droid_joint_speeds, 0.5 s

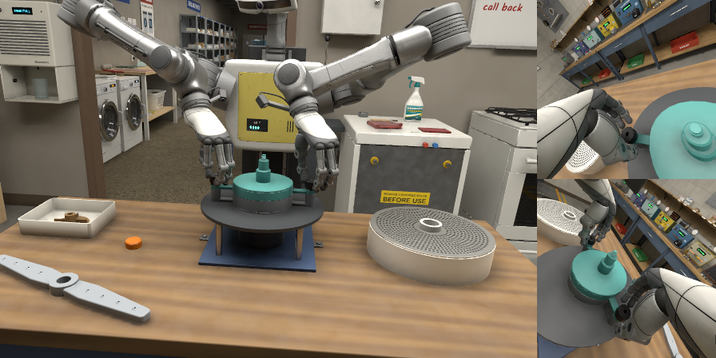R joints 112 65 -107 114 -93 37 -140, 552 -101 975, 0 -1 -100, 80 60 -1, 38, tips 14 24 134, 25 78 135, 7 78 135, -11 44 72. L joints 107 51 -98 134 74 -93 141, 553 111 976, 0 0 -100, -80 -60 0, 38, tips 14 -24 134, 26 -78 136, 6 -78 135, -11 -43 71. Torso joints 630. Base. Camera 1382 57 1245, -95 -5 -31, -6 100 4

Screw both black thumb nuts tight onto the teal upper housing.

[0.00, 0.01, 0.00, 0.00, 0.02, -0.01, -0.02, 0.69, 0.002, 0.008, 0.000, 0.000, -0.008, 0.000, 0.000, -0.011, 0.000, 0.000, 0.000, 0.000, 0.00, 0.00, 0.00, 0.00, 0.00, 0.00, 0.00, 0.71, 0.003, -0.010, 0.000, 0.000, 0.013, 0.001, 0.000, 0.010, 0.000, 0.000, 0.000, 0.000, 0.000, 0.000, 0.000, 0.000]
